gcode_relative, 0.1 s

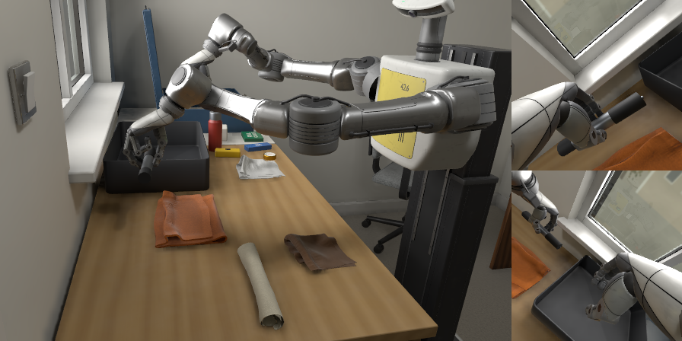R 661 -294 283, 0 0 -100, 99 10 0, 39, tips 14 23 134, 26 78 135, 7 78 135, -11 43 71. L 810 -21 172, 1 0 -100, -100 7 -1, 21, tips 15 -31 134, 26 -68 135, 7 -68 135, -11 -47 60. Base. Camera 803 1021 551, -24 -90 -36, -97 24 5

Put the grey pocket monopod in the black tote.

T1 G91 G1 X0.0 Y0.0 Z0.0 A0.0 B0.0 C0.0 S39.2
T2 G91 G1 X0.0 Y0.0 Z0.0 A0.0 B0.0 C0.0 S6.7
